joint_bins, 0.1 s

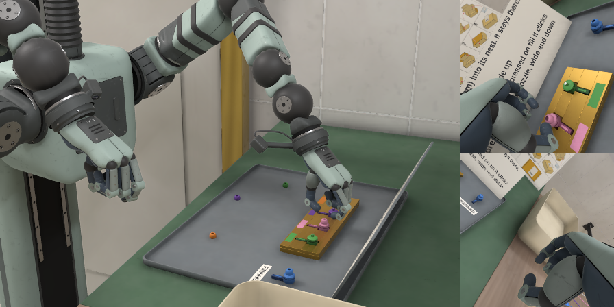R joints 162 59 50 116 74 -11 -38, 455 -308 175, 1 1 -100, 100 0 1, 10, tips 14 23 90, 14 56 92, 6 36 62, -8 34 55. L joints 130 7 40 88 32 -7 -20, 601 44 41, 0 0 -100, -96 27 0, 15, tips 14 -20 91, 14 -58 91, 6 -37 62, -8 -34 56. Torso joints 517. Base. Camera 1019 -879 549, -52 78 -36, 84 55 -1

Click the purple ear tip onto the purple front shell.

128 128 128 128 128 128 128 33 128 128 128 128 128 128 128 128 128 128 128 128 130 130 128 134 127 130 127 42 128 128 128 128 128 128 128 128 128 128 128 128 128 128 128 128
